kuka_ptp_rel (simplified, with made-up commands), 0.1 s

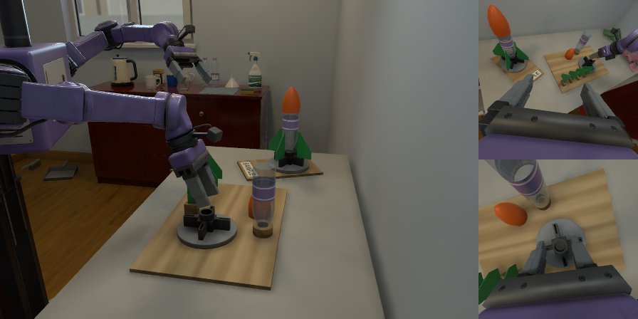R joints 121 71 49 119 -87 -82 -79, 504 -344 106, 35 -17 -92, -45 -90 0, 49. L joints 125 59 68 118 103 43 -10, 516 81 309, 41 -68 -61, -81 -58 10, 94. Torso joints 744. Base. Camera 437 -1103 486, 17 92 -36, 98 -18 0

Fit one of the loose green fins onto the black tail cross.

R: PTP_REL {A1 1.56, A2 -1.03, A3 0.55, A4 0.97, A5 2.35, A6 -1.66, A7 1.26}
R: GRIP(45.3)
L: PTP_REL {A1 -0.04, A2 -0.04, A3 0.00, A4 -0.07, A5 0.04, A6 0.00, A7 -0.05}
